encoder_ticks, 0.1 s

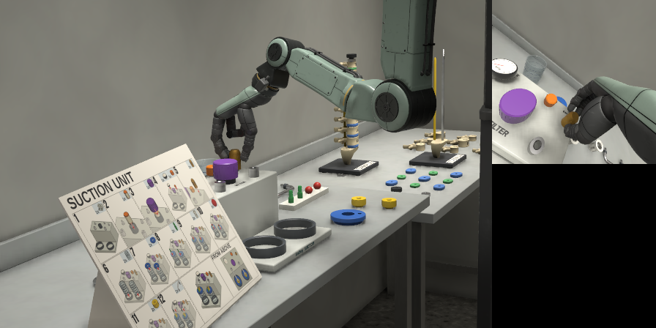R joints 30 -3 114 15 -75 -21, 511 -165 182, 2 2 -100, 99 -13 2, 28, tips 19 32 148, 31 79 150, 8 79 150, -13 48 79. Torso joints 819. Base. Camera -186 1564 568, 35 -91 -22, -93 -35 -4
2387,2011,3342,2219,1194,1805,28,19,32,148,31,79,150,8,79,150,-13,48,79,819,0,0,2048

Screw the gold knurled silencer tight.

2386,2012,3342,2216,1191,1811,26,19,34,148,31,77,150,8,77,150,-13,48,79,819,0,0,2048
